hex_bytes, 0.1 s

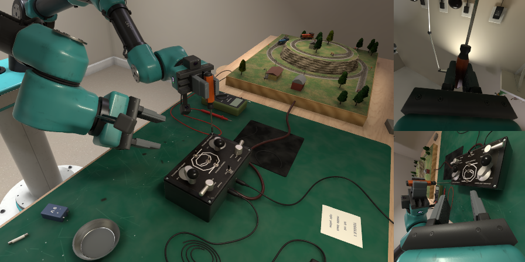R -73 316 418, 81 50 30, -13 66 -74, 44. L 40 278 542, 52 -6 -85, 85 -6 52, 17. Camera 465, 3 60 80, 100 -4 0

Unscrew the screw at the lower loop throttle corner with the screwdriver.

80080080080080080087580080C8026FC7FA7EBFFF
